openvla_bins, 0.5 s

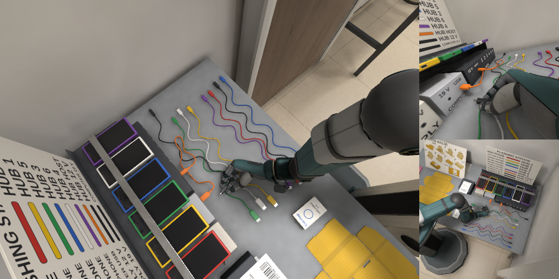R 51 149 693, -60 72 36, -67 -69 27, 1, tips 16 34 125, 16 56 126, 6 44 70. Base. Camera 719, -5 -31 -95

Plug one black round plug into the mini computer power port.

129 128 130 124 123 132 0 128 128 128 128 128 128 128 128 128 128 128 128
